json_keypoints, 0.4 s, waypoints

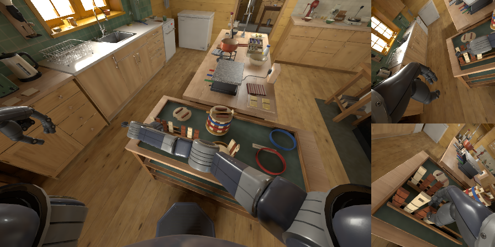R 526 188 132, 0 0 -100, 94 -34 0, 16, tips 15 31 124, 24 62 125, 6 62 126, -10 40 66, -21 39 59. L 313 435 453, 0 0 -100, -100 0 0, 23, tips 15 -28 124, 24 -66 125, 6 -65 125, -10 -40 66, -21 -39 59. Base. Head 0 52. Camera 109 4 771, 62 0 -78, 0 -100 0
{"right": {"points": [525.5, 187.4, 251.6, 509.0, 193.7, 131.6, 542.6, 181.5, 131.7], "thumb": [15.2, 31.3, 124.5], "index": [24.1, 61.9, 125.3], "middle": [6.0, 62.3, 125.5], "ring": [-9.8, 40.3, 65.9], "little": [-21.0, 39.2, 59.1]}, "left": {"points": [313.3, 435.1, 573.2, 291.6, 434.8, 453.3, 334.5, 434.8, 453.2], "thumb": [15.0, -27.7, 124.5], "index": [23.7, -66.0, 125.3], "middle": [6.0, -65.4, 125.0], "ring": [-9.8, -39.7, 65.8], "little": [-20.9, -38.8, 59.5]}, "base": [0.0, 0.0, 0.000], "head": [0.002, 0.900]}

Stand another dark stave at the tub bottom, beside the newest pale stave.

{"right": {"points": [524.8, 187.5, 251.5, 515.7, 191.2, 131.5, 534.5, 184.3, 131.5], "thumb": [15.3, 38.8, 124.5], "index": [24.1, 54.5, 125.4], "middle": [6.2, 54.8, 125.5], "ring": [-9.9, 40.3, 65.8], "little": [-20.7, 39.3, 59.3]}, "left": {"points": [313.1, 434.6, 573.4, 291.7, 434.4, 453.4, 334.3, 434.5, 453.4], "thumb": [15.1, -27.9, 124.5], "index": [22.9, -65.6, 125.5], "middle": [6.0, -65.6, 125.5], "ring": [-9.9, -39.8, 65.8], "little": [-21.4, -38.8, 60.1]}, "base": [0.3, 0.3, 0.001]}
